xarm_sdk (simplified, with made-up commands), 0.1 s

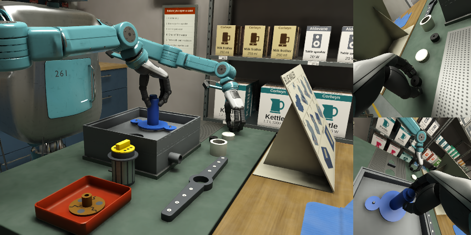R 463 25 154, -2 7 -100, 50 87 5, 24, tips 15 26 124, 23 69 126, 6 61 125. L 616 342 22, 0 1 -100, -77 64 1, 36, tips 14 -21 124, 24 -73 125, 7 -73 125. Base. Camera 932 -725 348, -45 85 -26, 88 47 3
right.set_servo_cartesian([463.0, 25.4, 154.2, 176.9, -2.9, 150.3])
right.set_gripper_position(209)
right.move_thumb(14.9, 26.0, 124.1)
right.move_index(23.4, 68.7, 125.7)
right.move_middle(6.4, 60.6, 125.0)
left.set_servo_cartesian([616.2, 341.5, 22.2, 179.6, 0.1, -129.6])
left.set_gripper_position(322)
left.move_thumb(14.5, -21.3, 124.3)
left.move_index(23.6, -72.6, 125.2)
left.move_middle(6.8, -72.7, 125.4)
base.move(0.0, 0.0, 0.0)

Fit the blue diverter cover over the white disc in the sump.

right.set_servo_cartesian([463.0, 25.4, 149.2, 176.8, -2.9, 150.3])
right.set_gripper_position(79)
right.move_thumb(17.8, 41.4, 120.6)
right.move_index(21.5, 54.1, 121.7)
right.move_middle(6.5, 59.1, 124.6)
left.set_servo_cartesian([616.1, 341.6, 22.2, 179.6, 0.1, -129.6])
left.move_thumb(14.6, -21.2, 124.3)
left.move_index(23.6, -72.1, 125.1)
left.move_middle(6.8, -72.3, 125.3)
base.move(0.0, 0.1, 0.0)
